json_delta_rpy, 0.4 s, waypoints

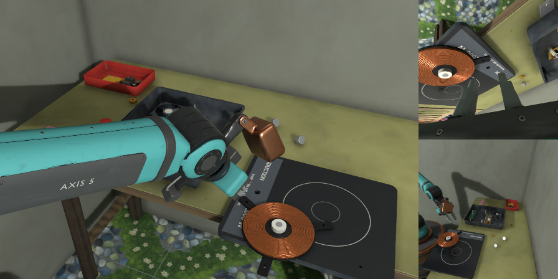R 620 8 105, 58 11 -81, 0 99 14, 34. Base. Camera 175 -365 639, 57 56 -59, 71 -70 1

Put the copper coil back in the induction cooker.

{"arm": {"position": {"x": -48.9, "y": -123.4, "z": -15.6}, "rotation": {"roll": -7.2, "pitch": -10.9, "yaw": 21.3}}, "base": {"forward": -0.1, "left": 0.0, "turn_left": 0.0}}
